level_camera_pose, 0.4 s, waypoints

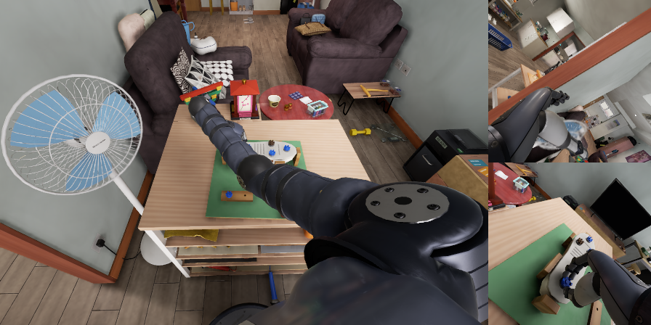R -40 574 600, 0 100 1, 99 0 14, 15, tips 9 31 123, 25 60 125, 7 63 125, -10 43 56, -22 41 51. L -581 175 -5, 36 -13 93, 93 -3 -36, 96, tips 15 12 123, 21 -106 124, 4 -106 125, -13 -107 122, -28 -104 102. Base. Head -37 49. Camera 1467, 0 75 66, 100 0 0
R490644400500600501599500514015t500500500i500500500m500500500r500500500l500500500 L355544249536487593593497464096t500500500i500500500m500500500r500500500l500500500 B500500500 E500500

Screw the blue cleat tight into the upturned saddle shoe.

R490644399500600500599500513021t500498500i500503500m500503500
